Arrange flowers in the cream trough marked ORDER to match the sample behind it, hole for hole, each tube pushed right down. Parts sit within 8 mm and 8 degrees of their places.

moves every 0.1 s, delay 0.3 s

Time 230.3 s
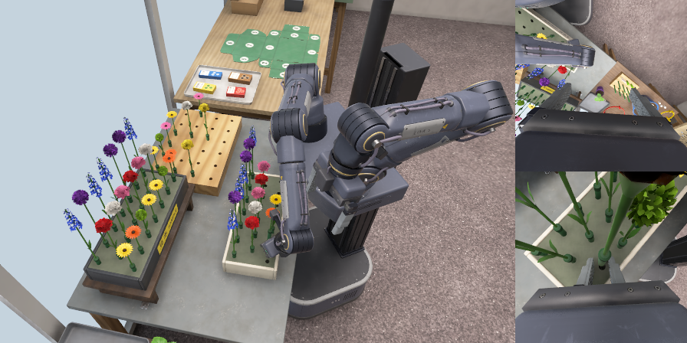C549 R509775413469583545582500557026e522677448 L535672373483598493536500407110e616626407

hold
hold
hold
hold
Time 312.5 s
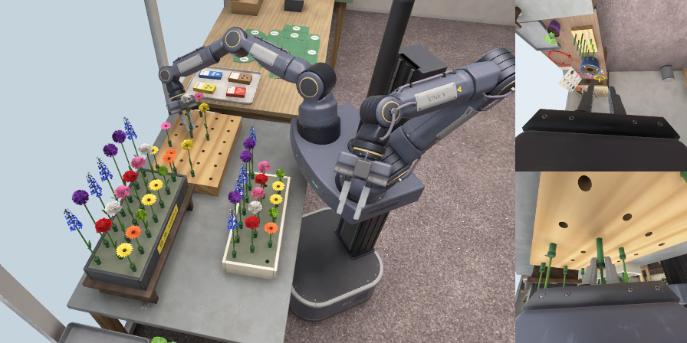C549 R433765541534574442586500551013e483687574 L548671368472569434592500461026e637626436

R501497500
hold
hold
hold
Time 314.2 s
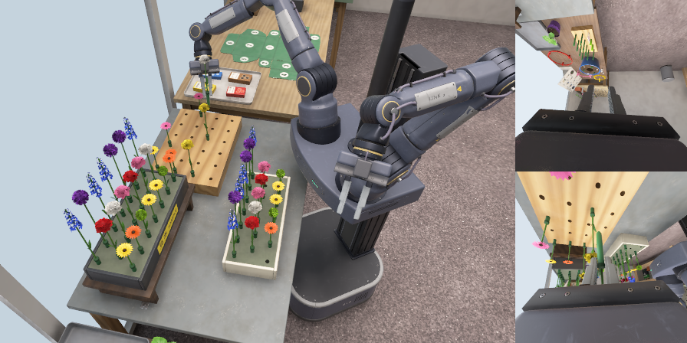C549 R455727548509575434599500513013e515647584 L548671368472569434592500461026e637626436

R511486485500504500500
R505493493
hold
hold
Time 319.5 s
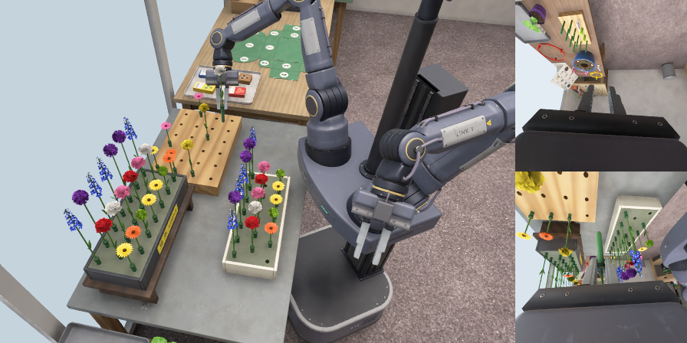C549 R470716511499575433600500499013e535628545 L553671341471569434592500460026e642626409

B501508500
B501507500
B501506500
B501505500
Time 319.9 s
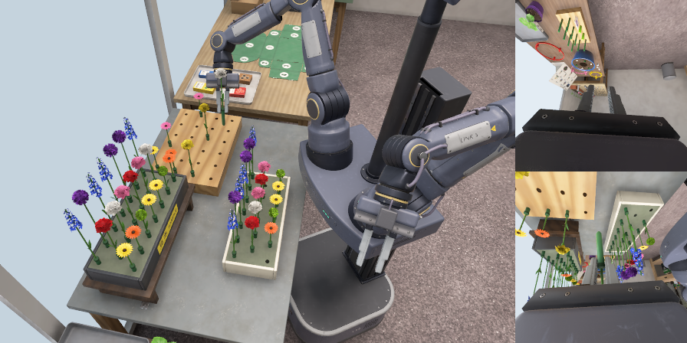C549 R471716507499575433600500498013e536628541 L553671337471569434592500460026e643626405

B501504500
hold
hold
B500501500
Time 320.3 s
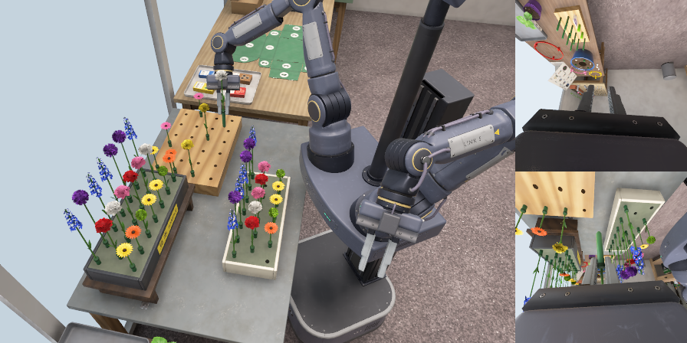C549 R471716505499575433600500499013e537628539 L554671335471569434592500460026e643626402

B501502500
B501503500
B501505500
B501506499
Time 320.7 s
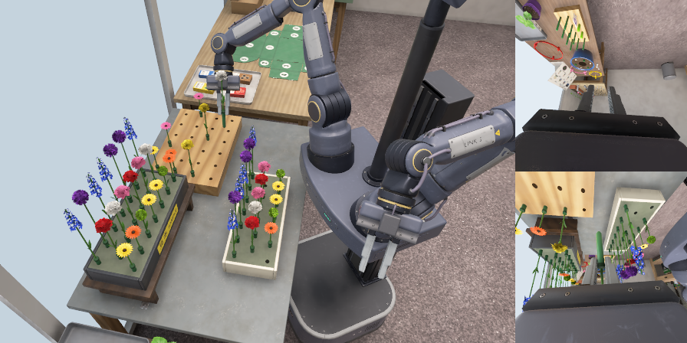C549 R471716505499575433600500498013e537628538 L554671335471569434592500460026e643626402

B501507499
B502508500
B502509500
B502510500
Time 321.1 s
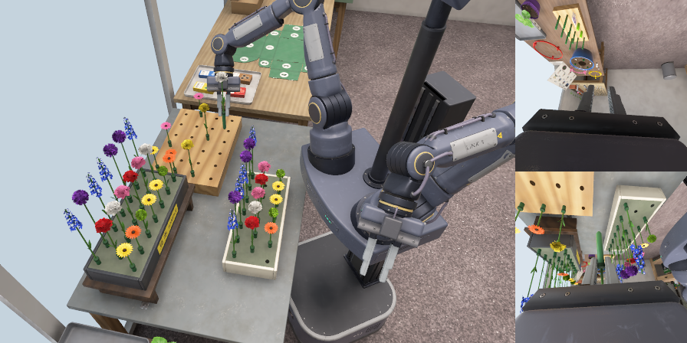C549 R472716503499575433600500498013e537628536 L554671332471569434592500460026e644626400

B502510500
B502511500
B502511500
B502511500
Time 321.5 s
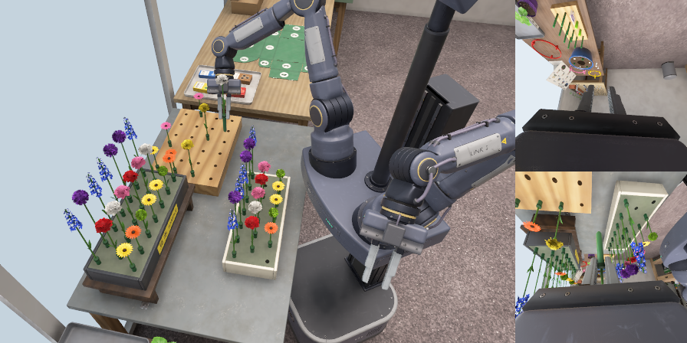C549 R472716499499575433600500498013e538628533 L554671329471569434592500460026e644626396

B502511500
B502510499
B502510499
B502509500
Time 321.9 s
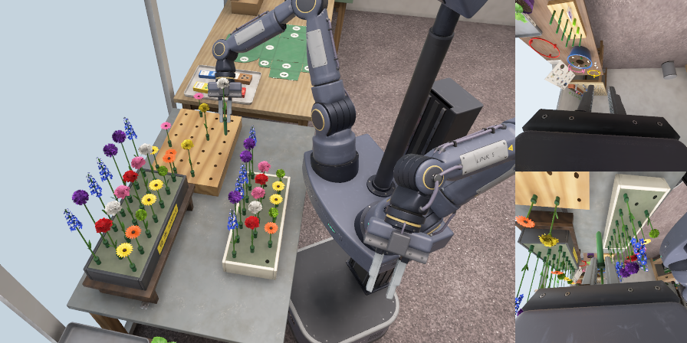C549 R473716494499575433600500498013e539628528 L555671324471569434592500460026e645626392

B502509500
B502508500
B501507500
B501505500
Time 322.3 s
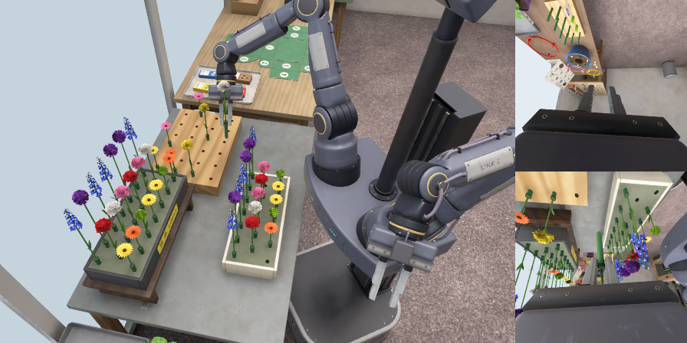C549 R474716490499575433600500498013e539628524 L556671320471569434592500460026e646626387

B501504500
hold
B500502500
hold
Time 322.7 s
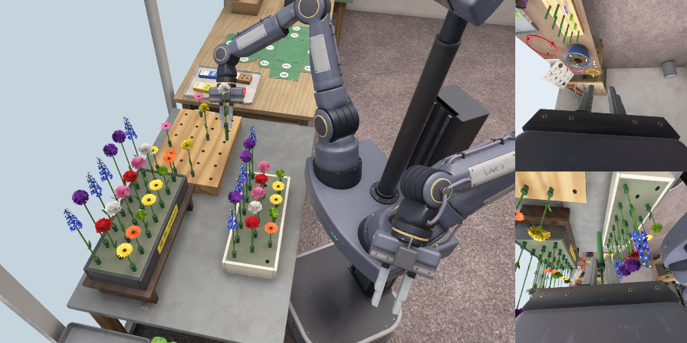C549 R474716488499575433600500498013e540628521 L557671317471569434592500460026e646626385

B500502500
B501504500
B502507500
R501499498 B502508500
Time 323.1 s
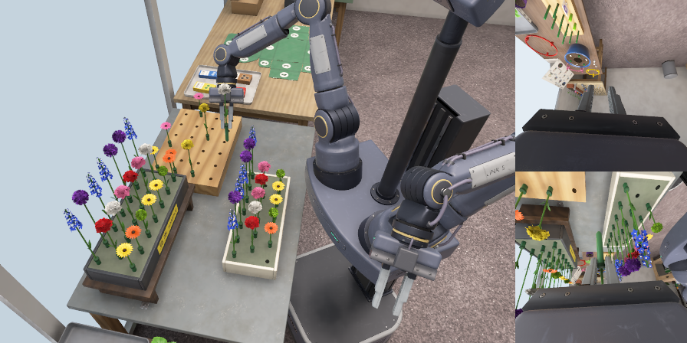C549 R475716487499575433600500498013e540628520 L557671317471569434592500460026e646626384

B502509500
B502510499
B502510499
B502510500
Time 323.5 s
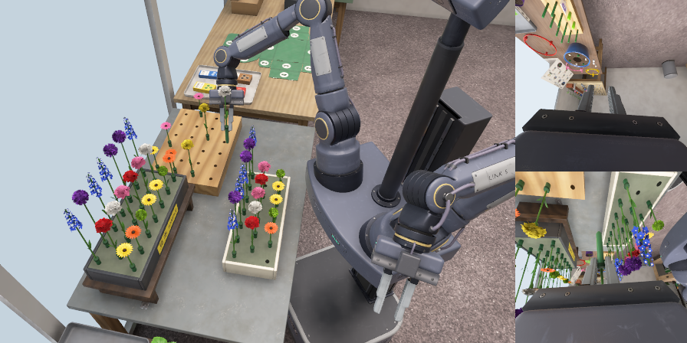C549 R475716484499575433600500498013e540628518 L557671314471569434592500460026e647626381

B502509500
B501508500
B501505500
B501503500
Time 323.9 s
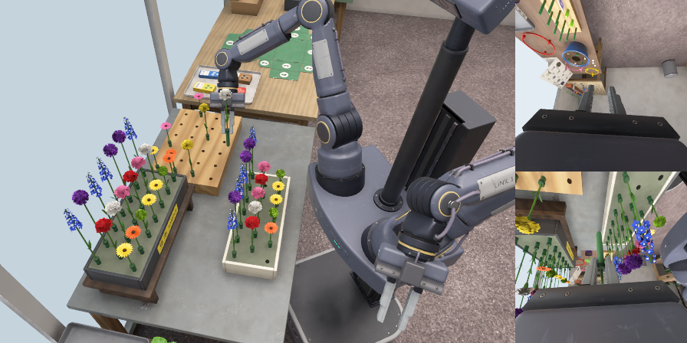C549 R476716480498575433600500498013e541628514 L558671310471569434592500460026e647626377

hold
hold
hold
hold
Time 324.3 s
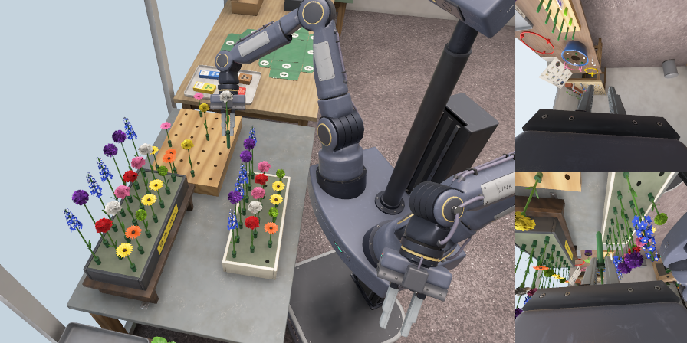C549 R476716478498575433600500498013e542628512 L558671308471569434591500460026e648626375

R501500500
R503503505500501500500
R507508513500502500500
R513516525500504500500
R519522533500506500500
